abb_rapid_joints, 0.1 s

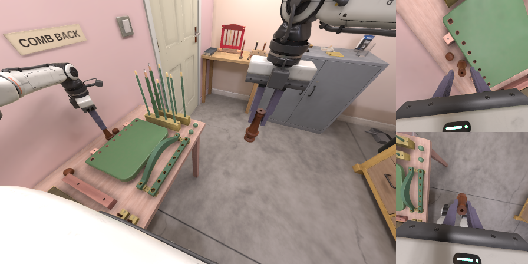R joints 118 12 -107 74 -61 89 -122, 500 -42 1048, 0 0 -100, -2 -100 0, 25. L joints 97 66 -117 44 107 -78 -53, 451 657 858, 0 0 -100, -47 -88 0, 51. Torso joints 341. Base. Camera 146 27 1312, 66 23 -72, 33 -94 0
T_ROB_R: MoveAbsJ [117.9,11.8,-106.5,73.7,-61.0,88.6,-121.6], vmax, fine, tool0;
T_ROB_R: g_MoveTo 25.2;
T_ROB_L: MoveAbsJ [97.1,66.4,-117.1,44.5,107.0,-77.9,-52.6], vmax, fine, tool0;
T_ROB_L: g_MoveTo 51.0;
Set_torso [341.2];
Set_base [0.0,0.0,0.0];

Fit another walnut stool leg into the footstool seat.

T_ROB_R: g_MoveTo 0.0;
T_ROB_L: MoveAbsJ [92.4,65.5,-116.1,42.9,108.7,-74.8,-53.5], vmax, fine, tool0;
Set_base [-0.1,0.0,0.0];
